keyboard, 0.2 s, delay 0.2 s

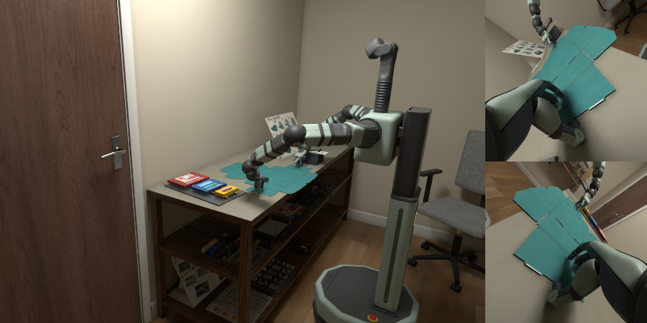R 369 630 1982, -11 99 -11, -67 -15 -73, 32, tips 13 9 91, 13 70 92, 5 36 62, -8 34 56. L 102 630 1563, 7 99 13, -38 14 -91, 32, tips 13 -8 92, 13 -70 92, 5 -36 63, -8 -34 56. Base. Camera 1413, 1 29 96, 100 -2 0

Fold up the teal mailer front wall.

R> a3 r1 s5 x1 L> d3 r1 w5 x1 thumb 0 0 -1
